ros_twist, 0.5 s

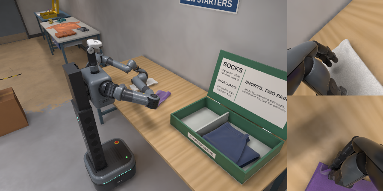R 413 -126 31, 19 -64 -75, -22 71 -66, 0, tips 16 33 123, 24 49 124, 6 47 124, -13 48 121. L 561 174 73, 0 1 -100, -100 1 0, 62, tips 16 -8 124, 27 -86 125, 6 -86 125, -16 -86 121. Base. Camera -310 -1376 1076, 40 72 -56, 85 -52 -6

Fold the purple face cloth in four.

right_twist: {linear: {x: 0.009, y: -0.030, z: 0.000}, angular: {x: 0.00, y: 0.00, z: 0.05}}
right_gripper: {position: 0.000}
right_thumb: {thumb_x: 0.000, thumb_y: 0.000, thumb_z: 0.000}
right_index: {index_x: 0.000, index_y: 0.000, index_z: 0.000}
right_middle: {middle_x: 0.000, middle_y: 0.000, middle_z: 0.000}
right_ring: {ring_x: 0.000, ring_y: 0.000, ring_z: 0.000}
left_twist: {linear: {x: 0.000, y: 0.000, z: 0.000}, angular: {x: 0.00, y: 0.00, z: 0.00}}
left_gripper: {position: 0.062}
left_thumb: {thumb_x: 0.000, thumb_y: 0.000, thumb_z: 0.000}
left_index: {index_x: 0.000, index_y: 0.000, index_z: 0.000}
left_middle: {middle_x: 0.000, middle_y: 0.000, middle_z: 0.000}
left_ring: {ring_x: 0.000, ring_y: 0.000, ring_z: 0.000}
cmd_vel: {linear: {x: 0.000, y: 0.000}, angular: {z: 0.000}}
